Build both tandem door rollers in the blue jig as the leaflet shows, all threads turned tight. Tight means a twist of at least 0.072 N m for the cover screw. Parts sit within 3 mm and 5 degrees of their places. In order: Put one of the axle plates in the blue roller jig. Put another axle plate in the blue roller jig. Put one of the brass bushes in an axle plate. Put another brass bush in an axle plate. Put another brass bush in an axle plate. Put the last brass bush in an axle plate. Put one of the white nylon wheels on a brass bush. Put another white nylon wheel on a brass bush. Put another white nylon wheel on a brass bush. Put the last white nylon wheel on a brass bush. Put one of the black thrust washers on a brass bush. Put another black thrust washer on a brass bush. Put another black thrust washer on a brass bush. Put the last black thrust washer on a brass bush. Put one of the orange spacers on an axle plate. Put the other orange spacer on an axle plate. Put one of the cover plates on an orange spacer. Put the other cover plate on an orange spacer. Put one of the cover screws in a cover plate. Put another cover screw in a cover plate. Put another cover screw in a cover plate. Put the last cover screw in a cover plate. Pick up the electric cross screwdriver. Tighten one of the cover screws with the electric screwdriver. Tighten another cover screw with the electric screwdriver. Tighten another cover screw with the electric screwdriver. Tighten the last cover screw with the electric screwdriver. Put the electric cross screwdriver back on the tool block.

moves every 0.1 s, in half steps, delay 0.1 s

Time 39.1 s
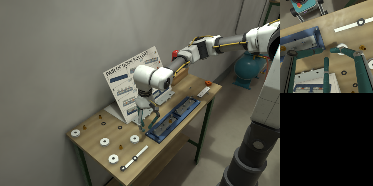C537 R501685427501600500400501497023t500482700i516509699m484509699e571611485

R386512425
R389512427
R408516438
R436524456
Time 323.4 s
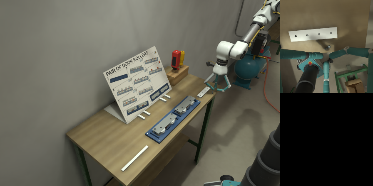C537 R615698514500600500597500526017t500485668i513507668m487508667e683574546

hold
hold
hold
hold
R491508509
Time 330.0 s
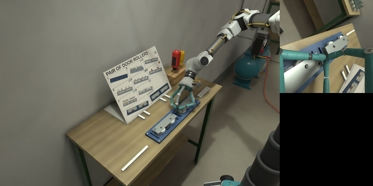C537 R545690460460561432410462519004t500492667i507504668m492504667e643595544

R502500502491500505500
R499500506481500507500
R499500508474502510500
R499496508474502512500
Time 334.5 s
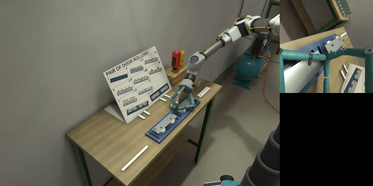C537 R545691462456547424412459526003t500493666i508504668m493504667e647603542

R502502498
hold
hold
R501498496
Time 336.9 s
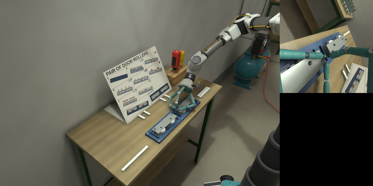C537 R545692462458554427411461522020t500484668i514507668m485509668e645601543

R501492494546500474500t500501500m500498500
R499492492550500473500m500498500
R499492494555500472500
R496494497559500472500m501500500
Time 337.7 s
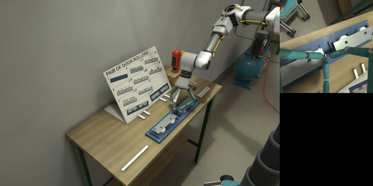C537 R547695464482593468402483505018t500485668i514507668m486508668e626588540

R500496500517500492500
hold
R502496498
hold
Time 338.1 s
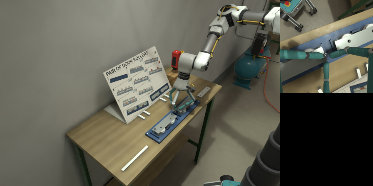C537 R546695465487597478401487504018t500485668i514507668m487508668e618587537

hold
R503498496504498501500
R505498497510492499500
R507496495518488501500
R507496495524482499500
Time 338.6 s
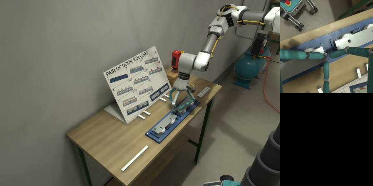C537 R547695465487597479401487502018t500485668i514507668m487508668e618587536

R507496493531480498500
R505498495535476499500
R505498495536474499500
R505498495539472498500
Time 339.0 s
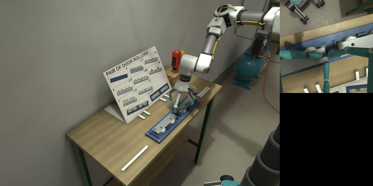C537 R548695465489599492401488490018t500485668i514507668m487508668e612586533

R505498495539472498500
R503500494541472498500e438492453
R503500494541472498500
R501498494540472500500
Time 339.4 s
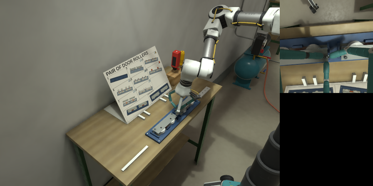C537 R548695466490599510404493474018t500485668i514507668m487508668e603586527

R501500494538474500500
R501502494535474499500
R501502494531478498500
R499502494529480498500
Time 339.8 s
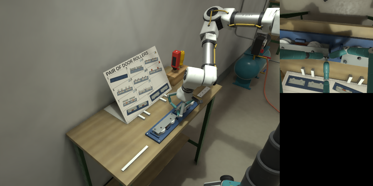C537 R548696467488595529409501459018t500485668i514507668m487508668e594585519

R501502494520486499500
hold
R503500496506496501500
R502498498
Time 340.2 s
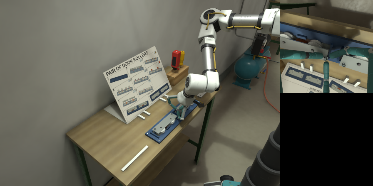C537 R548696467486591539413507452018t500485668i514507668m487508668e589586513

hold
hold
R502500498t500504500i496498500m503498500
R502502498t500505500i495497500m504497500
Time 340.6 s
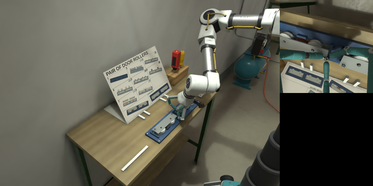C537 R548696467485591540413507451018t500485668i513507668m487508668e589586513

Rt500505500i495497500m504497500
Rt500505500i495497500m505498500
Rt500505500i495497500m505498500
Rt500501499i497499498m502499498
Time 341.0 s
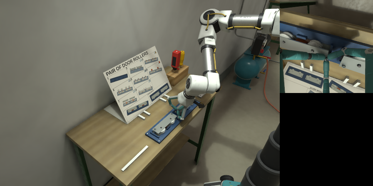C537 R548696467485591540413507451006t500491668i508505669m491505668e589586513

Ri498499497
hold
Ri500499499
hold
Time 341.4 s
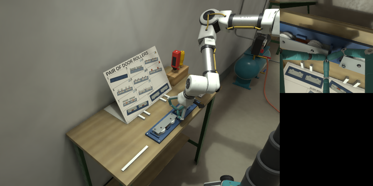C537 R548697467485591540413507451004t500492667i507505667m492504667e589587512

hold
hold
R502496498498500500500m500500501
R500496498496502499500
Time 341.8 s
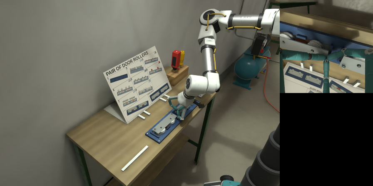C537 R548696467485591540413507451005t500492667i507505667m492504667e589587512

R500496498494504499500i499499499m501500500
R500494498490508499500t500501500i498499499m502499499
R500494498486514500500
R498494498482518499500e521492525
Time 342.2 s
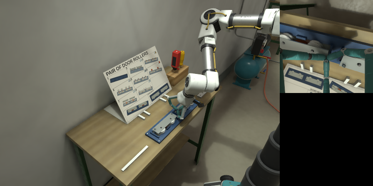C537 R548696467487592537412506453004t500492667i506504667m492505667e590586514

R498494500480524499500i499499500
R498494500478528501500
R498494502476532501500
R498496500475534503500t500502500
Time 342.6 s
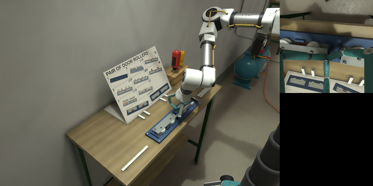C537 R547696467491596528407501464003t500492667i506503667m493504667e593585517

R498496502475538503500
R498496502475538504500t500502499
R498496502475540506500i499499500
R499498504475542506500
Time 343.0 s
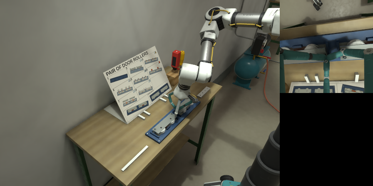C537 R547696466494598517401497484002t500493667i506503667m493505667e598586522

R500498502477542509500m502498500e543506535
R500498502478542509500
R500496502480540511500
R500496500480538509500
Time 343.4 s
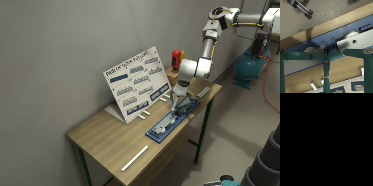C537 R547696466492600506401491507001t500493667i505503667m493505668e604588527

R502496500484534510500
R500496500487528508500
hold
R500498498495510503500
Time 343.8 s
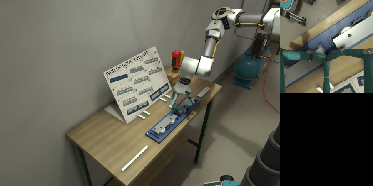C537 R546696466488599499404488525001t500493667i505503667m493504668e610589531

hold
hold
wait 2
R502496498500504498500
R504496499501510496500
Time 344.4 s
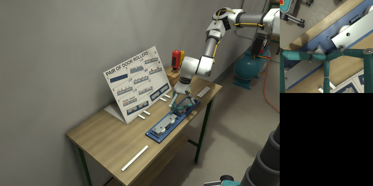C537 R546696466487599498405488528001t500493667i505503667m493504668e611590532

R504496499501518494500
R504496501499526490500
R504496501500532488500i499501499m501498498
R506496501500534486500
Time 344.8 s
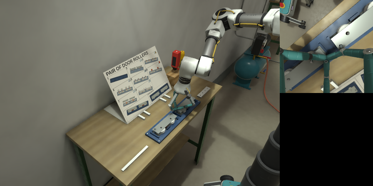C537 R547695466489599499407490535001t500493667i505503667m493504668e611590531

R506498499500534486500e485494492
R506498499500532488500
R504498501501526490500
R504498501501520492500
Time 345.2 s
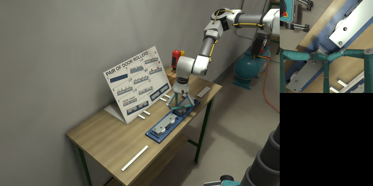C537 R548696467496600500414497552001t500493667i505504666m493504667e608590530

hold
hold
hold
hold
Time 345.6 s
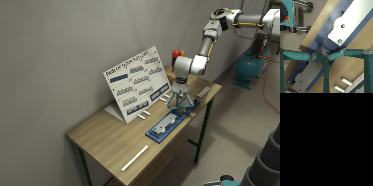C537 R548696467500600500419500559001t500493667i505504666m493504667e607590529

hold
R502500498
R502502498
Ri500499500m501499500
R500502498
hold
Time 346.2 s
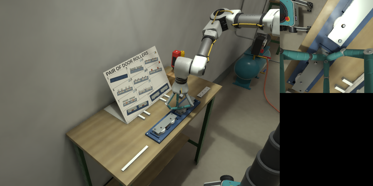C537 R548696467500600500419500559001t500493667i505504667m493504667e607590529

R501502496
hold
hold
R502500498
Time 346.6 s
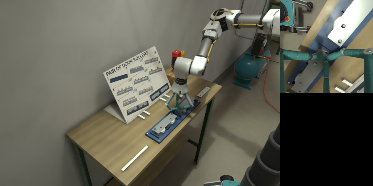C537 R548697467500600500419500559002t500493667i505503667m493504667e607590529

hold
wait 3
Rt500501500m501500500
Rt500499500i501500500m499500500
Rt500498500i501501500m499501500
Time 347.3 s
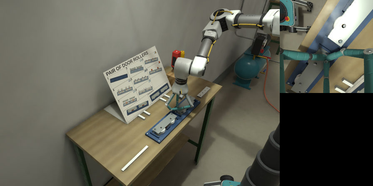C537 R548697467500600500419500559002t500493667i505503667m493505668e607590529

Rt500497500i502501500m498501500
Rt500497500i503502500m497501500
R500494498t500496500i505503500m497501500
Rm498501500
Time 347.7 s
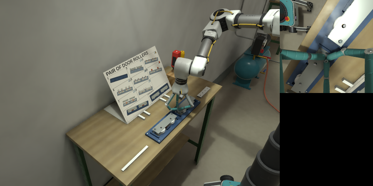C537 R548697467500600500419500559007t500490667i507504667m491506668e607590529

R501492496i503501501
R503494496
hold
R502496498
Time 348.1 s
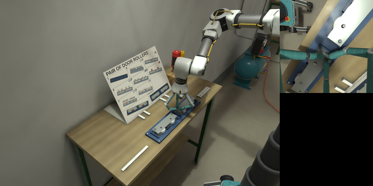C537 R548696467500600500419500559013t500487667i512506668m489507668e607590529

hold
hold
Rt500498501i502501500m498501500
hold
Rt500498500i501501500
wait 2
R500498498498500498500
R498498500495498493500
R496496501490498486500
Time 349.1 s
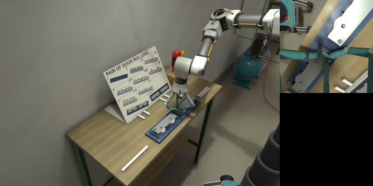C537 R548696467500600500419500559018t500485667i513508668m487508668e607590529

R491496505487496478500
R491496505482494471500
R491498505479492467500
R493498503475492464500
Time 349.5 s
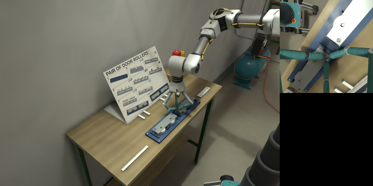C537 R548696468510599494419511557018t500485667i513508668m487508668e605589528

R494498501475494464500
R496498499477494464500
R498498498480494469500
R499496496483494475500
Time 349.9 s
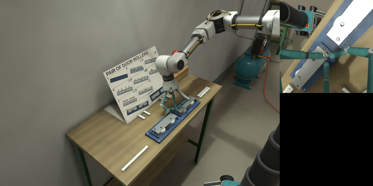C537 R548696468529594482421534551018t500485667i513508668m487508668e600591523

R501496496488496482500
hold
hold
hold
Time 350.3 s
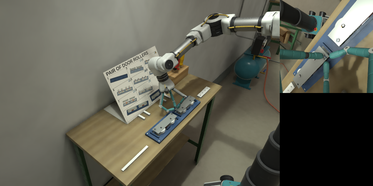C537 R548695467540589476424546546018t500485667i513508668m487508668e597593519

R502498498500500500500
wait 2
R503496496i499500499m501500499
R505496495t500501500i498499499m502499499
Rt500502500i498499500m502499500
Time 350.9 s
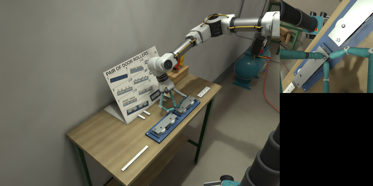C537 R549695467540588476425547546017t500485667i513508667m487508667e596593519

Ri499499499m501499499
Rt500501499i499499499m502499499
R503496496502500502500t500501500i499500500m501500500
R505496497505500509500t500501500i499499500m501499500e506488511
R505494497510500518500t500501500
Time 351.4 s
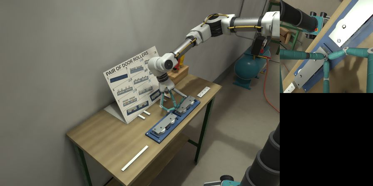C537 R549695467540588476425547546012t500487667i511506666m490506666e597593519

R507494497515500524500t500501501i500500501m500500501
R507494495516500527500t500501500i499500500m501499500
R507494495518500529500i500500501m500500501
R507494493518500529500
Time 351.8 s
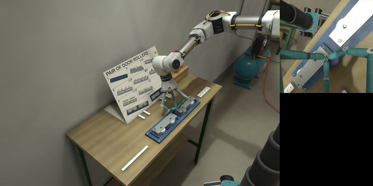C537 R549695467531593482420536549011t500488668i510506667m490506667e600590523

R507494493516500529500
R507494493516500529500
R507496495514500526500
R507496495513500524500
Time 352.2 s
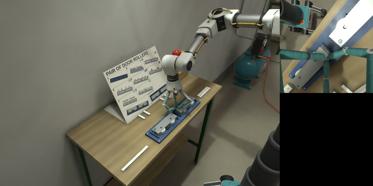C537 R549695467516598491416519551011t500489667i510506668m490506668e604588527

R505496495511500520500
R505498495510500518500
R505496495508500513500
R505498495506500511500
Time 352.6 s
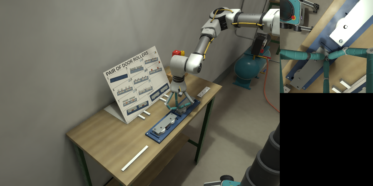C537 R548695468505600497415506552011t500489667i510506668m490506668e606589529

hold
R505498497
hold
R505498497
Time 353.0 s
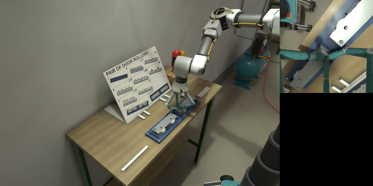C537 R549695467500600500415500552011t500489667i510506668m490506668e607589529

hold
hold
hold
R500498498
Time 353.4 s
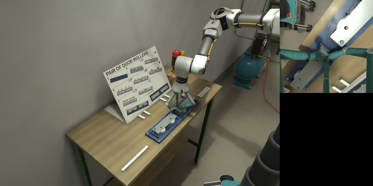C537 R549695467500600500415500552011t500489667i510506668m490506668e607589529

R498500498
R498500500
hold
hold
